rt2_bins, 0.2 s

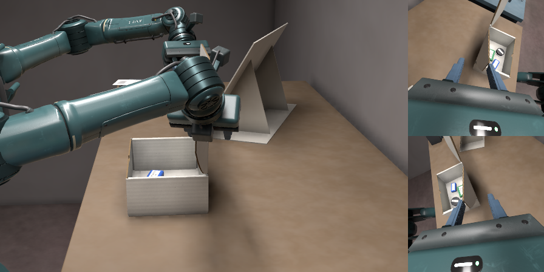R 549 -189 190, 16 79 -59, 98 -22 -3, 53. L 549 185 189, 16 -80 -58, -98 -21 2, 53. Base. Camera 458 -1160 500, 8 95 -31, 100 -8 0

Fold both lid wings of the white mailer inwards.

0 139 128 119 144 122 161 133 140 128 119 114 122 95 133 128 128 128
